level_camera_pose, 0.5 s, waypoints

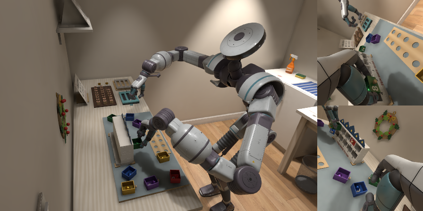R -120 757 1374, -9 99 -11, -65 -14 -74, 18, tips 24 32 133, 25 85 135, 9 55 92. L -59 773 927, -41 90 -14, 32 0 -95, 27, tips 22 -26 153, 23 -89 155, 8 -56 78. Base. Camera 909, 3 51 86, 100 -5 0
R470689594491599489435486426018t500500500i500500500m500500500 L485693482459590486532500405027t500500500i500500500m500500500 B500500500

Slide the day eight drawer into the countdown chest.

Ri501500499 L482693481459590486533500405012t502482497i502518496
